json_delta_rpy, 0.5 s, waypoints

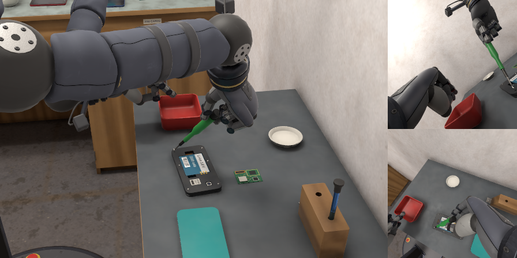R 487 -101 1002, -55 32 -77, 83 27 -48, 3, tips 16 35 125, 16 60 126, 7 45 62, -10 43 56, -22 42 51. L 394 51 963, 78 31 -54, -55 -5 -83, 0, tips 21 -44 80, 18 -46 124, 6 -43 74, -10 -40 66, -22 -39 59. Base. Camera 509 -868 1489, -6 83 -56, 100 7 -1

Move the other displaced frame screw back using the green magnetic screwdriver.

{"right": {"position": {"x": -14.8, "y": 7.6, "z": 12.5}, "rotation": {"roll": -3.8, "pitch": -7.5, "yaw": 0.2}, "grip": 0.00, "thumb": {"thumb_x": 0.7, "thumb_y": 9.9, "thumb_z": -3.0}, "index": {"index_x": 1.5, "index_y": -11.7, "index_z": -4.3}, "middle": {"middle_x": 0.0, "middle_y": 0.1, "middle_z": 0.0}, "ring": {"ring_x": -0.3, "ring_y": -0.6, "ring_z": -0.2}, "little": {"little_x": 0.5, "little_y": 0.0, "little_z": 0.4}}, "left": {"position": {"x": -0.1, "y": 0.1, "z": 0.0}, "thumb": {"thumb_x": 0.0, "thumb_y": -0.2, "thumb_z": 0.0}, "index": {"index_x": -0.2, "index_y": -1.1, "index_z": 0.8}, "middle": {"middle_x": 0.0, "middle_y": 0.0, "middle_z": -0.1}, "ring": {"ring_x": 0.0, "ring_y": 0.0, "ring_z": -0.1}}, "base": {"forward": 0.2, "left": -0.1, "turn_left": 0.0}}
